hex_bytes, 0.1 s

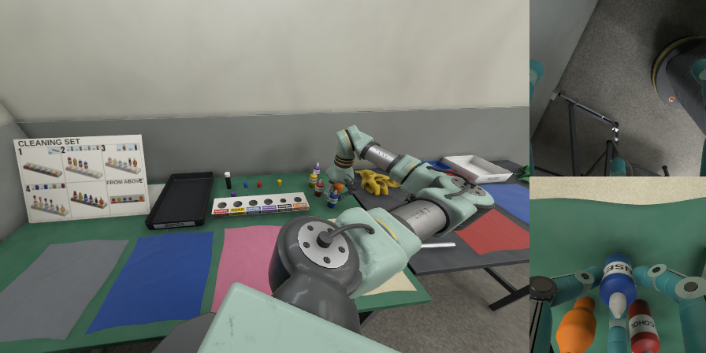R 271 469 522, 1 100 0, -91 0 41, 26, tips 0 -23 146, 21 12 147, -14 8 146. L -587 280 -217, 0 100 0, 36 0 93, 142, tips 0 82 147, 71 -41 147, -71 -41 147. Base. Head -69 35. Camera 518, 0 58 81, 100 0 0

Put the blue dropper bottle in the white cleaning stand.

800803791800800800EBB800800800800800800800800800800800800800800800000800800800800800800800800800800800800800800
